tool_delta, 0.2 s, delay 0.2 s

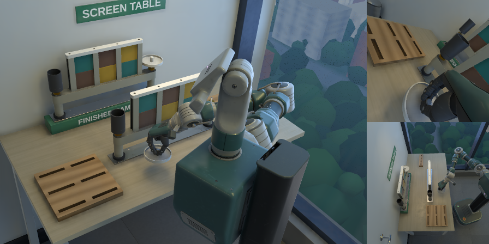R -24 970 1158, -2 100 1, -91 -2 40, 5, tips 15 35 124, 23 52 124, 6 59 126, -10 41 57, -22 41 52. Base. Camera 1073, 4 58 81, 100 -7 0

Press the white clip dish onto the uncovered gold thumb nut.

R498503398500500513495t501514495i499495498m500489495r499501498l500500499 B500500500
